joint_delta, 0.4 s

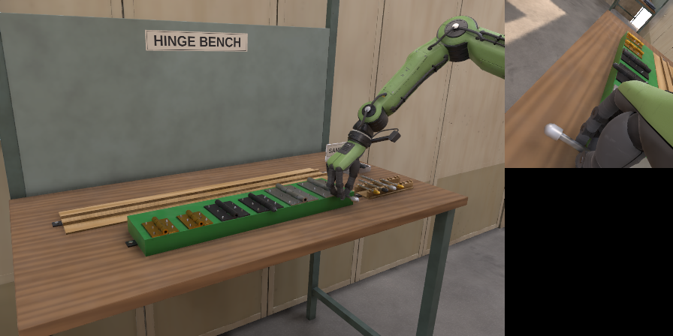R joints -46 128 95 14 106, 522 -390 53, -3 -3 -100, 89 45 -4, 5, tips 15 35 124, 24 55 126, 6 56 125, -11 43 56. Torso joints 651. Base. Camera 831 610 431, -6 -95 -29, -100 6 2

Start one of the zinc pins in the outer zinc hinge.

R500500500500500516t500491500i500512500m500510500r500498504 B500500500
